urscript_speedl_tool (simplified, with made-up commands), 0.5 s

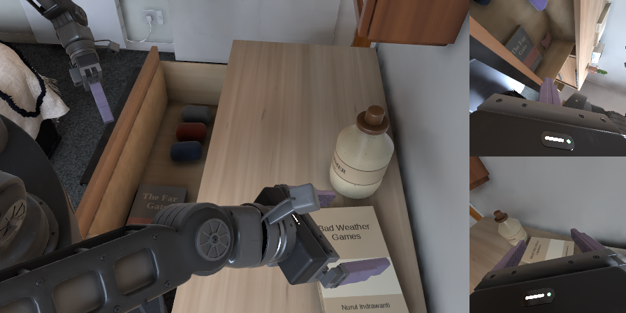R 155 488 306, 77 53 36, 43 0 -90, 110. L -313 669 740, 37 58 -73, 26 -82 -52, 0. Camera 944, -1 74 67, 100 1 0

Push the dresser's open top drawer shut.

right: speedl(in_tool([0.000, 0.000, -0.001, 0.00, 0.00, 0.00]), a=5)
right: rq_move(1)
left: speedl(in_tool([-0.103, -0.110, -0.057, 0.00, 0.54, -0.36]), a=5)
left: rq_move(255)
